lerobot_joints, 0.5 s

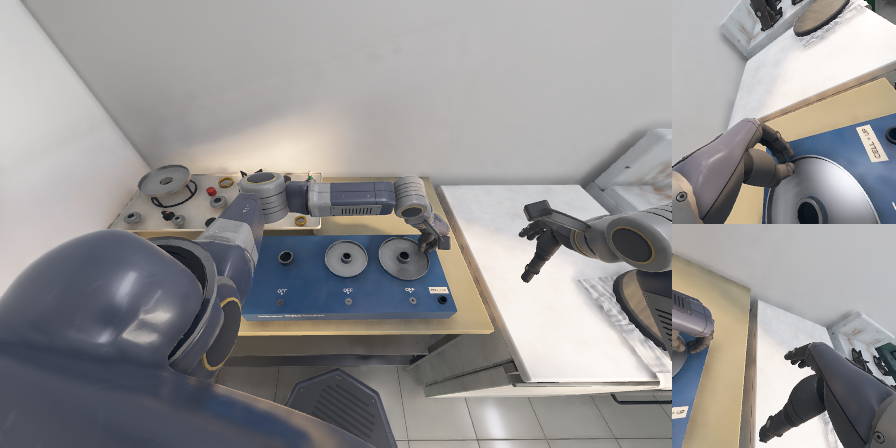R joints 46 67 -61 108 46 -97 41, 514 -199 209, 0 0 -100, 100 0 0, 96, tips 15 -12 123, 21 106 124, 4 106 125, -13 107 122, -28 104 102. L joints 22 72 -86 85 58 -60 24, 533 -17 82, -4 3 -100, -75 66 5, 3, tips 15 -38 125, 23 -57 125, 7 -56 126, -10 -43 56, -22 -42 50. Torso joints 634. Base. Head 28 50. Camera 102 36 611, 56 30 -77, 47 -88 0
{"right_j1.pos": 45.9, "right_j2.pos": 66.8, "right_j3.pos": -60.5, "right_j4.pos": 108.1, "right_j5.pos": 45.5, "right_j6.pos": -97.1, "right_j7.pos": 40.9, "right_grip.pos": 100, "right_thumb_x.pos": 15.0, "right_thumb_y.pos": -12.0, "right_thumb_z.pos": 123.1, "right_index_x.pos": 21.1, "right_index_y.pos": 105.6, "right_index_z.pos": 124.2, "right_middle_x.pos": 3.9, "right_middle_y.pos": 106.3, "right_middle_z.pos": 125.3, "right_ring_x.pos": -12.5, "right_ring_y.pos": 106.7, "right_ring_z.pos": 121.6, "right_little_x.pos": -28.1, "right_little_y.pos": 104.4, "right_little_z.pos": 102.2, "left_j1.pos": 22.0, "left_j2.pos": 72.1, "left_j3.pos": -86.4, "left_j4.pos": 84.6, "left_j5.pos": 58.4, "left_j6.pos": -59.9, "left_j7.pos": 23.9, "left_grip.pos": 3, "left_thumb_x.pos": 15.4, "left_thumb_y.pos": -38.3, "left_thumb_z.pos": 124.8, "left_index_x.pos": 23.5, "left_index_y.pos": -56.9, "left_index_z.pos": 125.1, "left_middle_x.pos": 6.5, "left_middle_y.pos": -56.1, "left_middle_z.pos": 125.6, "left_ring_x.pos": -9.9, "left_ring_y.pos": -43.1, "left_ring_z.pos": 55.6, "left_little_x.pos": -21.9, "left_little_y.pos": -42.0, "left_little_z.pos": 50.4, "t1.pos": 633.8, "forward.pos": 0.0, "left.pos": 0.0, "turn_left.pos": 0.0, "pan.pos": 28.1, "tilt.pos": 50.0}

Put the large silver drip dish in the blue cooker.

{"right_j1.pos": 45.9, "right_j2.pos": 66.8, "right_j3.pos": -60.5, "right_j4.pos": 108.1, "right_j5.pos": 45.5, "right_j6.pos": -97.2, "right_j7.pos": 40.9, "right_grip.pos": 100, "right_thumb_x.pos": 14.9, "right_thumb_y.pos": -12.0, "right_thumb_z.pos": 123.1, "right_index_x.pos": 21.1, "right_index_y.pos": 105.6, "right_index_z.pos": 124.3, "right_middle_x.pos": 3.9, "right_middle_y.pos": 106.3, "right_middle_z.pos": 125.3, "right_ring_x.pos": -12.6, "right_ring_y.pos": 106.7, "right_ring_z.pos": 121.6, "right_little_x.pos": -28.2, "right_little_y.pos": 104.3, "right_little_z.pos": 102.2, "left_j1.pos": 23.7, "left_j2.pos": 78.1, "left_j3.pos": -82.1, "left_j4.pos": 88.4, "left_j5.pos": 63.4, "left_j6.pos": -66.1, "left_j7.pos": 25.4, "left_grip.pos": 39, "left_thumb_x.pos": 15.4, "left_thumb_y.pos": -16.8, "left_thumb_z.pos": 124.7, "left_index_x.pos": 23.4, "left_index_y.pos": -76.9, "left_index_z.pos": 125.1, "left_middle_x.pos": 6.6, "left_middle_y.pos": -77.1, "left_middle_z.pos": 125.4, "left_ring_x.pos": -9.9, "left_ring_y.pos": -40.8, "left_ring_z.pos": 61.9, "left_little_x.pos": -20.9, "left_little_y.pos": -38.9, "left_little_z.pos": 57.9, "t1.pos": 633.7, "forward.pos": 0.1, "left.pos": -0.1, "turn_left.pos": 0.0, "pan.pos": 27.9, "tilt.pos": 50.0}
